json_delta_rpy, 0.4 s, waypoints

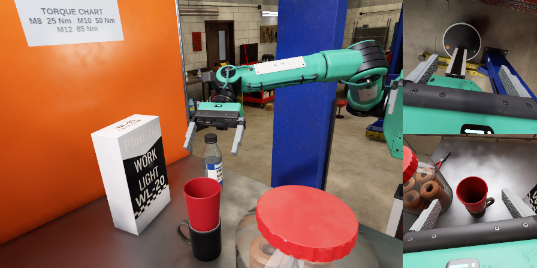R 850 -376 260, 74 32 -59, 39 -92 -1, 110. L 342 -58 267, 0 0 -100, 0 -100 0, 110. Camera 1220 -1 505, -63 -69 -37, -72 69 -7

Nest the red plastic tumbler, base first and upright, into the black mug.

{"right": {"position": {"x": 1.0, "y": -0.8, "z": -0.7}, "rotation": {"roll": 0.0, "pitch": 0.1, "yaw": 0.0}}, "left": {"position": {"x": 0.7, "y": 0.1, "z": -0.2}}}
